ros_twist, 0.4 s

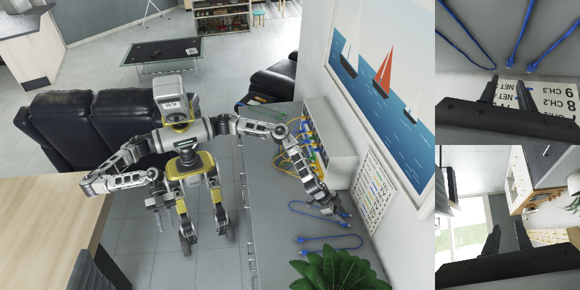R 536 -160 1203, 87 0 -49, 0 100 0, 30. L 617 579 1006, 44 54 -71, -77 64 1, 38. Base. Camera 1159 -44 2114, -73 14 -67, 28 96 -10

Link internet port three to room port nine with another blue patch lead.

right_twist: {linear: {x: 0.000, y: 0.000, z: 0.000}, angular: {x: 0.00, y: 0.00, z: 0.00}}
right_gripper: {position: 0.030}
left_twist: {linear: {x: 0.002, y: 0.006, z: -0.018}, angular: {x: 0.00, y: 0.00, z: 0.00}}
left_gripper: {position: 0.038}
cmd_vel: {linear: {x: 0.000, y: 0.000}, angular: {z: 0.000}}
